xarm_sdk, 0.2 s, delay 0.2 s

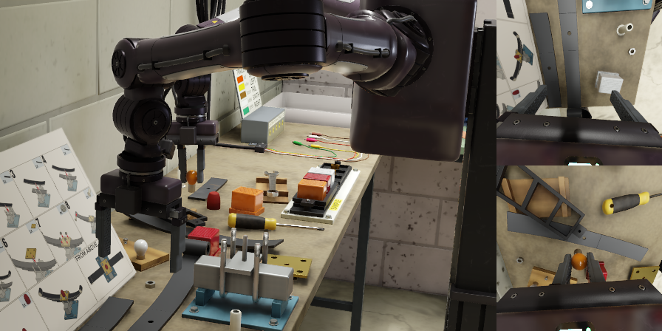R 500 -199 131, -7 6 -100, -99 -14 6, 25. L 395 353 165, 1 0 -100, -99 14 -1, 110. Base. Camera -37 1423 609, 24 -94 -25, -96 -26 5
right.set_servo_cartesian([499.9, -198.8, 131.0, 176.4, 3.8, -82.2])
right.set_gripper_position(194)
left.set_servo_cartesian([394.8, 352.9, 164.6, -179.7, -0.1, -98.1])
left.set_gripper_position(850)
base.move(0.0, 0.0, 0.0)

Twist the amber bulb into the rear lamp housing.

right.set_servo_cartesian([460.6, -288.3, 130.2, 176.4, 3.8, -76.0])
right.set_gripper_position(147)
left.set_servo_cartesian([394.9, 352.5, 164.7, -179.7, 0.0, -98.1])
base.move(0.0, -0.1, 0.0)
